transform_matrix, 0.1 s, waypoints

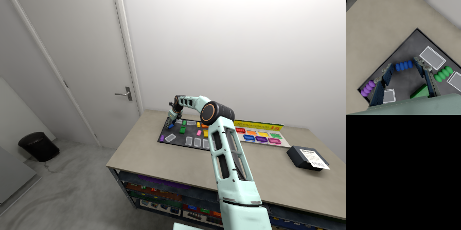R 708 302 34, 19 29 -94, 84 -54 1, 68. Base. Camera 6 151 666, 79 15 -60, 18 -98 0
matrix: 0.505 0.842 0.188 0.708 0.793 -0.539 0.285 0.302 0.342 0.005 -0.940 0.034; gripper: 0.068
base: 0.000 0.000 0.000

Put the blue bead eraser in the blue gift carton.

matrix: 0.505 0.843 0.188 0.708 0.793 -0.539 0.285 0.301 0.341 0.005 -0.940 0.033; gripper: 0.053
